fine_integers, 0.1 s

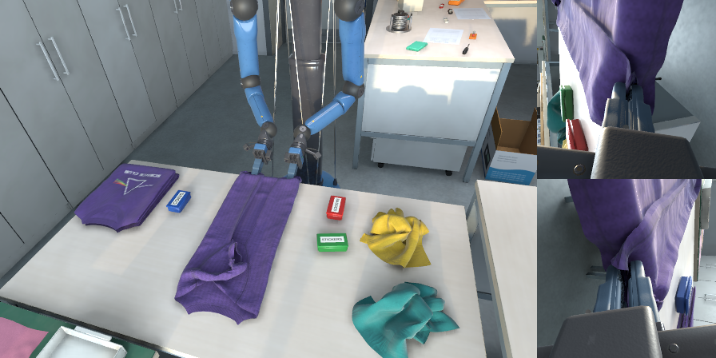R 480 -78 801, 91 0 -41, 41 0 91, 10. L 477 75 801, 91 1 -41, -41 0 -91, 4. Base. Camera 1544 420 1713, -72 -30 -63, -32 94 -8
47999,-7832,80118,15141,15169,9816,1003,47690,7467,80099,-15143,15108,-9695,363,0,0,0

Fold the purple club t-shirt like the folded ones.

48402,-7733,80496,15142,15174,9818,503,48394,7468,80477,-15178,15095,-9710,440,-17,-1,1
